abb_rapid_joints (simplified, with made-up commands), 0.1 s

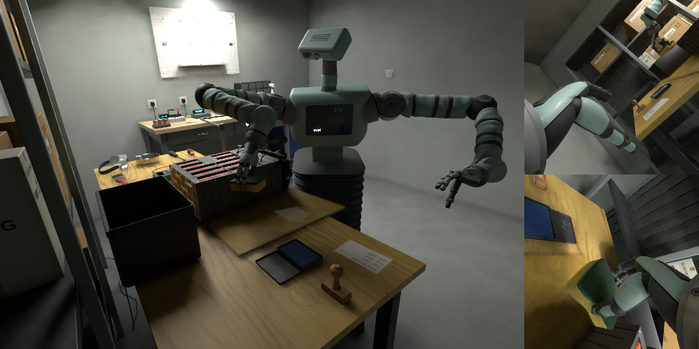R joints 101 73 -90 117 90 -98 111, 529 -261 968, -6 -22 -97, 97 -25 0, 43, tips 13 5 105, 18 63 106, 3 60 106. L joints 30 91 -52 103 25 45 26, 491 309 912, 49 -59 -64, -41 49 -77, 81, tips 13 10 103, 18 -89 104, 3 -90 105. Torso joints 206. Camera 1283 -54 1269, -92 -19 -34, -18 98 -6
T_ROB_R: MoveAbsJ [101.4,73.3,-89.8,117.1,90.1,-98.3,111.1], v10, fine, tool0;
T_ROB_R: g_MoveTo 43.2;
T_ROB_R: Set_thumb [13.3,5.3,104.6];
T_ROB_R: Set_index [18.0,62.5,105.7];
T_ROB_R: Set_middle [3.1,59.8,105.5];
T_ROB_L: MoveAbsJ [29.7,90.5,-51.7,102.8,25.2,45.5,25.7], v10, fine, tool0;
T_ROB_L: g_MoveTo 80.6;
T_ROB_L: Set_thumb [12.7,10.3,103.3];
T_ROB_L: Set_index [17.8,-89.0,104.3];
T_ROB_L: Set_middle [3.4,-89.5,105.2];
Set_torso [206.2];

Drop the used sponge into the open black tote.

T_ROB_R: MoveAbsJ [98.0,79.8,-86.4,110.8,88.3,-89.0,96.5], v400, fine, tool0;
T_ROB_R: g_MoveTo 26.9;
T_ROB_R: Set_thumb [13.3,15.3,104.6];
T_ROB_R: Set_index [18.0,57.5,104.7];
T_ROB_R: Set_middle [3.5,56.5,104.3];
T_ROB_L: MoveAbsJ [29.7,90.4,-51.7,102.7,25.2,45.4,25.8], v10, fine, tool0;
